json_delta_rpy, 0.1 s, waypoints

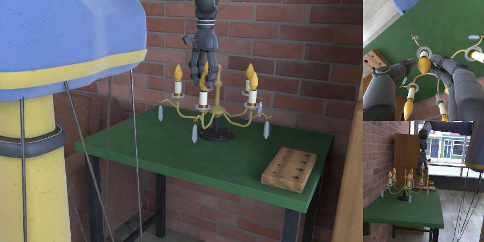R 551 -124 257, -1 -1 -100, 52 85 -1, 34, tips 0 -29 177, 15 26 178, -15 27 178. Base. Camera -544 -728 520, 80 51 -32, 54 -84 2

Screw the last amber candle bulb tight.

{"arm": {"position": {"x": 1.3, "y": -0.7, "z": 0.6}, "rotation": {"roll": 0.2, "pitch": 0.2, "yaw": 33.9}, "thumb": {"thumb_x": 0.0, "thumb_y": 0.2, "thumb_z": -0.1}, "index": {"index_x": 0.0, "index_y": 0.8, "index_z": 0.0}, "middle": {"middle_x": 0.0, "middle_y": -0.6, "middle_z": 0.0}}, "base": {"forward": -0.5, "left": 0.5, "turn_left": 0.0}}
